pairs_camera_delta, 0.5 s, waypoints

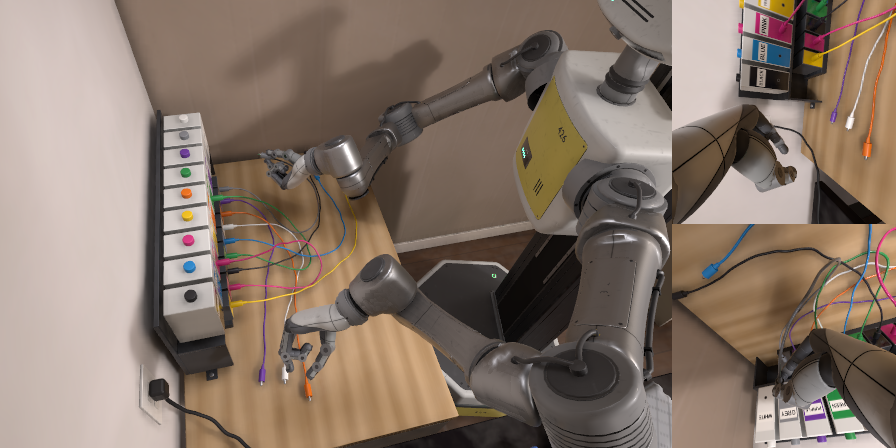R -169 -168 1111, -79 -48 38, -26 82 51, 0, tips 17 39 134, 17 62 136, 7 48 68, -12 47 60. L -64 262 793, -23 95 20, 96 25 -14, 12, tips 15 -31 134, 16 -70 136, 6 -47 80, -11 -43 71. Base. Camera 966, 4 -61 -79

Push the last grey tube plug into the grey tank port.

R: position x=-78 y=+1 z=+19 rotation rx=+9.1 ry=-3.6 rz=-18.7 grip=-1 thumb thumb_x=+4 thumb_y=+29 thumb_z=-12 index index_x=+6 index_y=-29 index_z=-14 middle middle_x=+0 middle_y=+0 middle_z=+0 ring ring_x=+0 ring_y=+0 ring_z=+0 | L: position x=+0 y=+0 z=+0 grip=-1 thumb thumb_x=+0 thumb_y=+0 thumb_z=+0 index index_x=+0 index_y=+0 index_z=+0 middle middle_x=+0 middle_y=+0 middle_z=+0 ring ring_x=+0 ring_y=+0 ring_z=+0 | base forward=+0 left=+0 turn_left=+0.0
